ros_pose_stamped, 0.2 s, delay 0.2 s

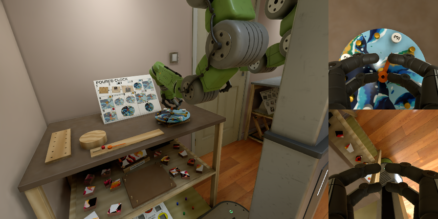R 438 -316 951, 0 0 -100, -57 -82 0, 5, tips 18 -11 131, 18 10 131, -18 11 131, -18 -11 130. L 468 65 919, 15 -44 -88, -95 -32 0, 12, tips 19 14 130, 18 -14 131, -18 -15 130, -18 15 131. Base. Camera -230 537 1211, 81 -47 -34, -51 -86 -5
right_pose: {position: {x: 0.4378, y: -0.3156, z: 0.9509}, orientation: {x: 0.955, y: -0.297, z: 0.000, w: 0.001}}
right_gripper: {position: 0.0050}
right_thumb: {thumb_x: 0.0184, thumb_y: -0.0105, thumb_z: 0.1306}
right_index: {index_x: 0.0184, index_y: 0.0104, index_z: 0.1306}
right_middle: {middle_x: -0.0184, middle_y: 0.0106, middle_z: 0.1306}
right_ring: {ring_x: -0.0184, ring_y: -0.0106, ring_z: 0.1304}
left_pose: {position: {x: 0.4678, y: 0.0650, z: 0.9190}, orientation: {x: 0.788, y: -0.566, z: 0.197, w: 0.141}}
left_gripper: {position: 0.0125}
left_thumb: {thumb_x: 0.0187, thumb_y: 0.0141, thumb_z: 0.1304}
left_index: {index_x: 0.0184, index_y: -0.0144, index_z: 0.1308}
left_middle: {middle_x: -0.0184, middle_y: -0.0150, middle_z: 0.1304}
left_ring: {ring_x: -0.0184, ring_y: 0.0150, ring_z: 0.1307}
base: {forward: 0.0000, left: 0.0000, turn_left: 0.000}

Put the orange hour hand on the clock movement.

right_pose: {position: {x: 0.4380, y: -0.3154, z: 0.9508}, orientation: {x: 0.955, y: -0.297, z: 0.000, w: 0.001}}
right_gripper: {position: 0.0053}
right_thumb: {thumb_x: 0.0184, thumb_y: -0.0105, thumb_z: 0.1305}
right_index: {index_x: 0.0184, index_y: 0.0100, index_z: 0.1306}
right_middle: {middle_x: -0.0184, middle_y: 0.0108, middle_z: 0.1306}
right_ring: {ring_x: -0.0184, ring_y: -0.0105, ring_z: 0.1304}
left_pose: {position: {x: 0.4677, y: 0.0645, z: 0.9018}, orientation: {x: 0.788, y: -0.566, z: 0.197, w: 0.140}}
left_gripper: {position: 0.0126}
left_index: {index_x: 0.0184, index_y: -0.0146, index_z: 0.1309}
left_middle: {middle_x: -0.0184, middle_y: -0.0114, middle_z: 0.1288}
left_ring: {ring_x: -0.0184, ring_y: 0.0110, ring_z: 0.1287}
base: {forward: 0.0001, left: 0.0000, turn_left: 0.000}
